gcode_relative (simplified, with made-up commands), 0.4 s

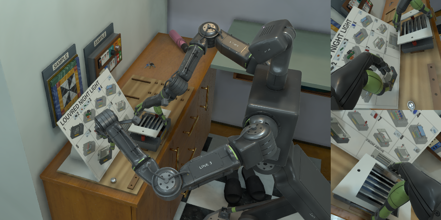R 500 -59 90, 3 7 -100, 100 -4 3, 96, tips 15 -22 118, 21 115 120, 4 114 122, -13 114 118, -28 103 103. L 572 178 144, 0 0 -100, -46 89 0, 24, tips 15 -27 124, 23 -66 125, 7 -66 125, -10 -40 66, -21 -39 60. Base. Camera 60 1225 1181, 22 -76 -61, -96 -29 2

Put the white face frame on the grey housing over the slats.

T1 G91 G1 X0.1 Y0.0 Z-11.9 A-0.7 B-0.1 C0.2 S96.0
T2 G91 G1 X0.0 Y0.0 Z0.0 A0.0 B0.0 C0.0 S23.9
